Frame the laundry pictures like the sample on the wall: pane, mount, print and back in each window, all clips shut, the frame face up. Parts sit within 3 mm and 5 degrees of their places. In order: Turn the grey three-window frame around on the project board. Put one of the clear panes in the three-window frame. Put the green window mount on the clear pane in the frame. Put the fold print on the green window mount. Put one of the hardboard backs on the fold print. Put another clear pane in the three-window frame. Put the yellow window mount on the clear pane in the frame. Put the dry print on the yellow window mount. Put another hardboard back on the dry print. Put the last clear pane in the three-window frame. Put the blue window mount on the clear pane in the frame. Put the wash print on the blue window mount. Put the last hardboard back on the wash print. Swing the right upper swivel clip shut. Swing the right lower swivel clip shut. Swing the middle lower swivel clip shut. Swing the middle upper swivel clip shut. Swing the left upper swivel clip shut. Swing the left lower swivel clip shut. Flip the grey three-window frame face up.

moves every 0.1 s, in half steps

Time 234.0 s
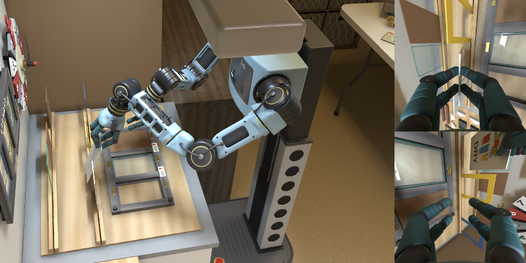C541 R451769567434573483429432482030t519476631i519523631m481524631r481477632e512765638 L435763530458590490587543522000t519506631i519493631m481492630r481506630e519743501

R426506558506500477500i500501500 L615446497493500520500e552538444
R415496523509500471500r500500499 L612464472494500523500
R414484469510500466500r500501500 L601490436491498529500m500509496
R421476429510500466500m500499500 L588512407491498532500
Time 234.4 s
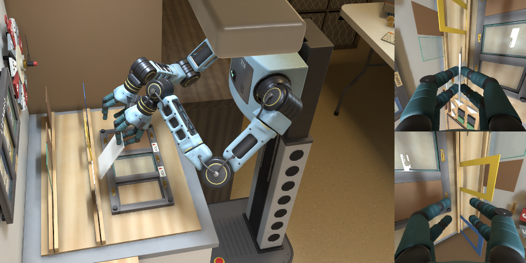C541 R437769573447584486419445479032t519476631i519524631m481524631r481476631e504760636 L453755527445583487580556520000t519506631i519493631m481492630r481506630e530751490

R426472407509500468500t500501500i500499500 L581524391490498534500
R429474407507500472500 L579526386489498535500
R427486428505500481500 L578526391489498535500
R430502452 L572524401489498532500
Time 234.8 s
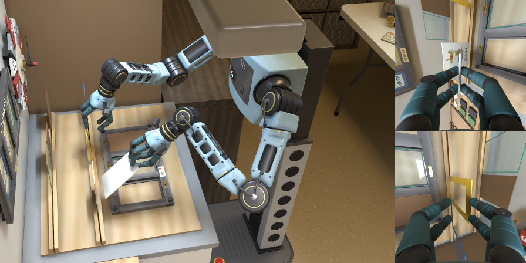C541 R423766557464593491410463477030t519477631i519523631m481524631r481476631e491746616 L467760505428567482564575518000t519506631i519493631m481492630r481506630e556754471

R450520476 L560520422491500526500
R474528491 L543514445492500519500
R492522501 L526508469
hold
